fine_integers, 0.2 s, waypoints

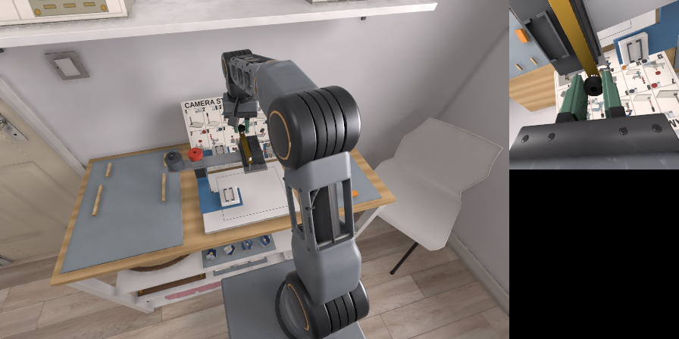R 551 46 303, 0 0 -100, 20 98 0, 22. Base. Head -15 50. Camera 14 147 737, 62 -17 -77, -26 -97 0
55139,4631,30287,3152,31240,44,2232,0,0,0,-2609,8715

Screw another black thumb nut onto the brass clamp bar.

55136,4641,29674,3148,31238,42,32,0,0,0,-2595,8715
